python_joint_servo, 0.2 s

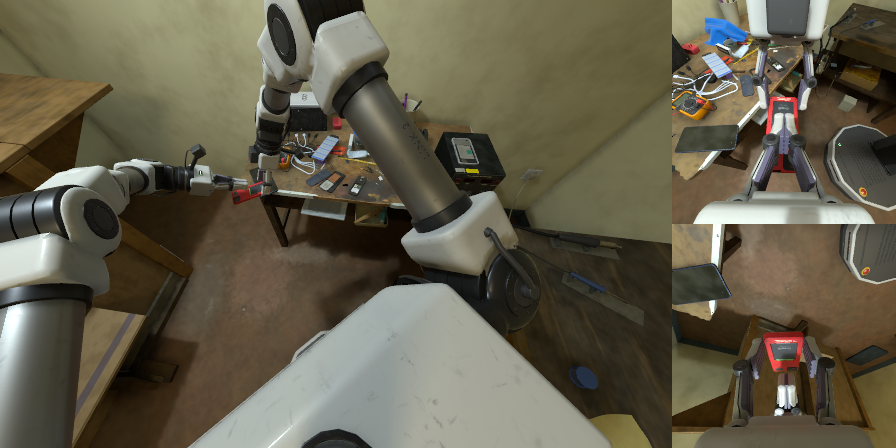R joints 125 -3 87 36 -37 -101, 637 -154 210, 9 33 -94, -97 26 0, 49. L joints 103 -16 48 68 -74 57, 652 -96 232, -22 -83 -51, -97 26 0, 0. Torso joints 690. Camera 113 -42 739, 43 -33 -84, -60 -80 0
right.servo_j([2.186, -0.053, 1.515, 0.622, -0.652, -1.760])
right.gripper.move(0.049)
left.servo_j([1.795, -0.272, 0.836, 1.182, -1.298, 0.998])
left.gripper.move(0.000)
torso.move(0.690)

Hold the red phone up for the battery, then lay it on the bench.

right.servo_j([2.187, -0.053, 1.516, 0.623, -0.652, -1.762])
right.gripper.move(0.039)
left.servo_j([1.794, -0.272, 0.834, 1.180, -1.299, 1.000])
